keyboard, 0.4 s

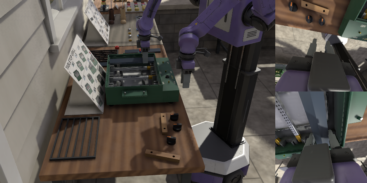R 29 692 1447, 1 100 0, -5 0 100, 48. L 197 617 1040, 0 100 0, -5 0 100, 32. Base. Camera 814, -1 53 84, 100 2 0

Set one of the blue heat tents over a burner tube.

R> f1 x10
